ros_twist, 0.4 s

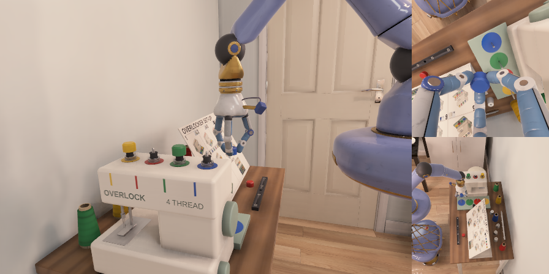R 485 109 228, 0 -1 -100, 82 57 0, 23, tips 0 -20 146, 16 10 145, -18 9 146. Base. Camera 325 742 414, 33 -91 -23, -94 -33 -4

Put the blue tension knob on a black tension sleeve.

twist: {linear: {x: 0.006, y: 0.162, z: 0.108}, angular: {x: -0.02, y: -0.01, z: 1.10}}
gripper: {position: 0.008}
thumb: {thumb_x: 0.000, thumb_y: 0.000, thumb_z: 0.000}
index: {index_x: 0.000, index_y: 0.000, index_z: 0.000}
middle: {middle_x: 0.000, middle_y: 0.000, middle_z: 0.000}
cmd_vel: {linear: {x: 0.000, y: 0.000}, angular: {z: 0.000}}
